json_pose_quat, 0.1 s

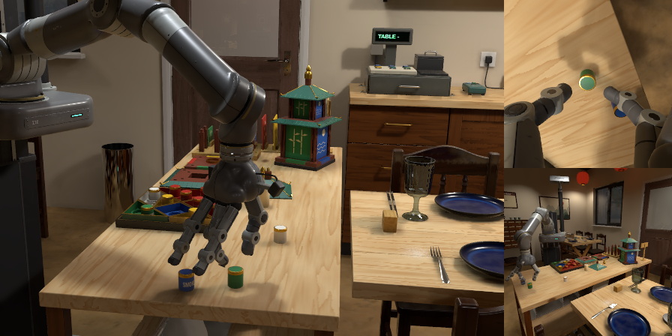R 786 -70 73, 0 0 -100, -11 -99 0, 46, tips 0 -36 176, 30 125 157, 0 33 178, -30 125 157. Base. Camera 1417 -949 515, -54 80 -25, 83 56 2
{"arm": {"position": [0.786, -0.070, 0.073], "rotation": [0.001, -0.999, 0.053, 0.002], "gripper": 0.046, "thumb": [0.000, -0.036, 0.176], "index": [0.030, 0.125, 0.157], "middle": [0.000, 0.033, 0.178], "ring": [-0.030, 0.125, 0.157]}, "base": [0.000, 0.000, 0.000]}

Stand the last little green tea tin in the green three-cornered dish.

{"arm": {"position": [0.787, -0.069, 0.073], "rotation": [0.001, -0.999, 0.054, 0.001], "ring": [-0.030, 0.124, 0.158]}}
